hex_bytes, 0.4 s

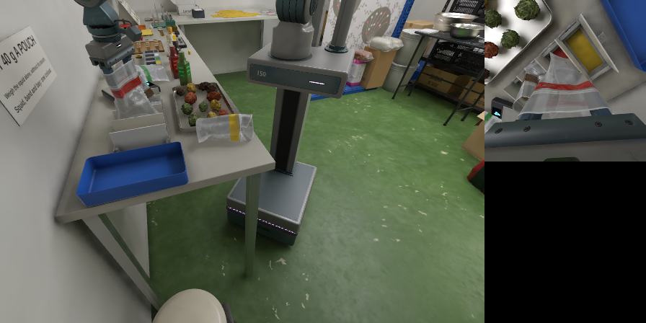R -334 251 618, -4 99 10, -26 9 -96, 63. Base. Camera 1236, 0 66 75, 100 0 0

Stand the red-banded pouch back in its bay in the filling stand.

8008008008008008006C2800800800
